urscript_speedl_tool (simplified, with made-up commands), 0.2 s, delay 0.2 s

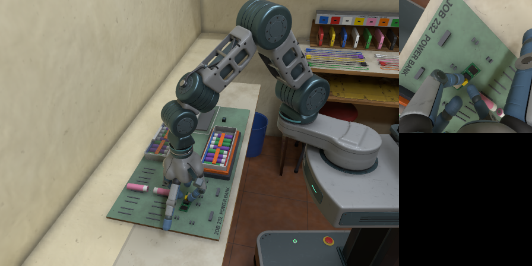R -63 656 601, 0 100 0, -94 0 33, 14, tips 0 -16 157, 126 0 136, 0 17 158, -20 0 125. Base. Camera 686, -2 59 81, 100 3 0

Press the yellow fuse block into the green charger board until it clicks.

speedl(in_tool([0.000, 0.000, -0.041, 0.00, 0.00, 0.00]), a=5)
rq_move(235)
set_thumb([0.000, 0.000, 0.000])
set_index([0.000, 0.000, 0.000])
set_middle([0.000, 0.000, 0.000])
set_ring([0.000, 0.000, 0.000])
set_base([0.000, 0.000, 0.00])
